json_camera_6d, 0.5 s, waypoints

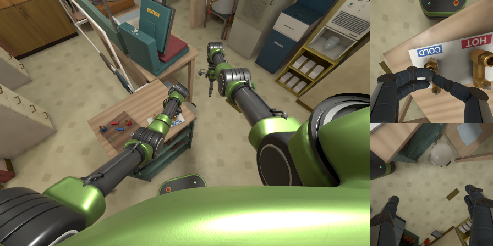R 164 -256 961, -1 35 94, -3 -94 34, 126, tips 0 -75 146, 12 74 147, -12 74 147. L -78 -61 962, 8 42 90, -98 18 0, 3, tips 0 10 129, 12 -10 131, -12 -10 130. Base. Camera 919, 0 -44 -90
{"right": {"position": [0.164, -0.256, 0.961], "rotation": [-1.000, 0.024, -0.016, -0.028, -0.938, 0.345], "gripper": 0.126, "thumb": [0.000, -0.075, 0.146], "index": [0.012, 0.074, 0.147], "middle": [-0.012, 0.074, 0.147]}, "left": {"position": [-0.078, -0.061, 0.962], "rotation": [0.163, 0.889, -0.427, -0.984, 0.180, 0.000], "gripper": 0.003, "thumb": [0.000, 0.010, 0.129], "index": [0.012, -0.010, 0.131], "middle": [-0.012, -0.010, 0.130]}, "base": [0.000, 0.000, 0.000]}

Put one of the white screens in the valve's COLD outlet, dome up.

{"right": {"position": [0.164, -0.256, 0.960], "rotation": [-1.000, 0.024, -0.015, -0.028, -0.938, 0.345], "gripper": 0.126, "thumb": [0.000, -0.075, 0.146], "index": [0.012, 0.074, 0.147], "middle": [-0.012, 0.074, 0.147]}, "left": {"position": [-0.080, -0.059, 0.968], "rotation": [0.164, 0.913, -0.375, -0.980, 0.192, 0.040], "gripper": 0.000, "thumb": [0.000, 0.008, 0.128], "index": [0.012, -0.008, 0.130], "middle": [-0.012, -0.008, 0.129]}, "base": [0.000, 0.000, 0.000]}
